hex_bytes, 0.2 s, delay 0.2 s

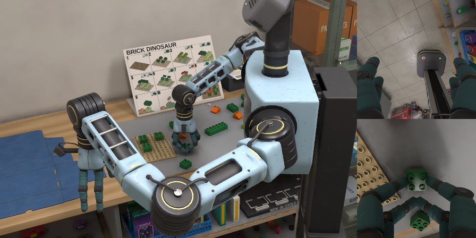R -11 976 1504, 0 100 0, 99 0 -11, 24, tips 19 -19 129, 19 21 131, -19 5 126, -19 -5 126. L -226 715 931, 0 100 0, 9 0 100, 112, tips 19 66 131, 19 -66 131, -19 -66 131, -19 66 131. Base. Camera 1012, -2 49 87, 100 4 0

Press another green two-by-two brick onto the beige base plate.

89063F7B67EE7FB5D0E9F8008008008008008008008008008008008008007FB801800800800000800800800800800800800800800800800800800800800
